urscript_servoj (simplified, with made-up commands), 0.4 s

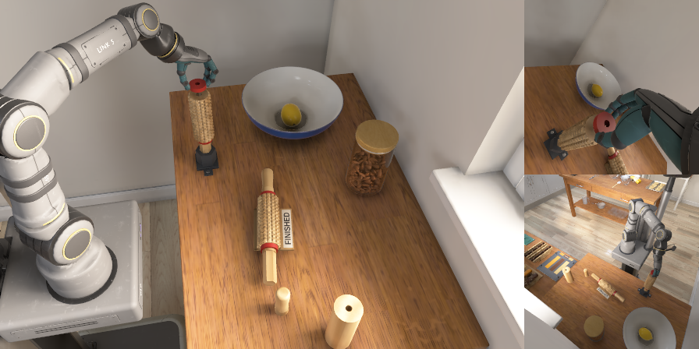R joints -48 -3 4 98 -25 55 45, 360 310 272, 0 0 -100, 96 29 0, 32, tips 13 15 104, 20 60 105, 6 60 105. Torso joints 574. Base. Camera 352 -532 924, 12 64 -76, 98 -18 1
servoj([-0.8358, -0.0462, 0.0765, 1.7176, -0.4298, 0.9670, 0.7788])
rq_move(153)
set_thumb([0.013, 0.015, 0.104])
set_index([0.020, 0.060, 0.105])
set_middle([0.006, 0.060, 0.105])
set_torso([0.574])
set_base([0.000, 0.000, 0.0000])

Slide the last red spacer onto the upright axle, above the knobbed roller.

servoj([-0.8321, -0.0447, 0.0795, 1.7795, -0.4492, 0.9096, 0.8120])
rq_move(200)
set_thumb([0.014, 0.027, 0.102])
set_index([0.019, 0.054, 0.104])
set_middle([0.005, 0.054, 0.103])
set_base([0.000, 0.000, -0.0001])
